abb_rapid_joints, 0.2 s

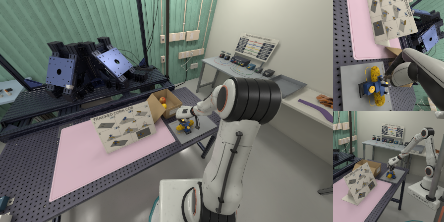R joints 11 20 120 -101 -39 46, 612 2 137, 31 -16 -94, 37 93 -4, 0, tips 22 57 177, 24 75 179, 9 62 105, -14 57 93, -30 56 85. Torso joints 579. Base. Camera 23 154 848, 71 -2 -70, -3 -100 0
MoveAbsJ [11.3,20.3,120.4,-101.1,-38.8,45.6], vmax, fine, tool0;
g_MoveTo 0.0;
Set_thumb [21.5,57.1,177.2];
Set_index [23.7,75.4,179.0];
Set_middle [8.7,62.2,105.3];
Set_ring [-14.4,57.4,93.5];
Set_little [-29.9,55.6,84.6];
Set_torso [578.8];
Set_base [0.0,0.0,0.0];

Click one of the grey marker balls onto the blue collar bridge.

MoveAbsJ [11.4,21.0,120.5,-100.0,-38.5,44.1], vmax, fine, tool0;
Set_thumb [21.6,59.7,175.1];
Set_index [23.7,70.3,177.0];
Set_middle [8.8,61.2,100.3];
Set_ring [-14.4,57.4,89.5];
Set_little [-29.9,55.6,80.6];
Set_base [0.0,0.1,0.0];
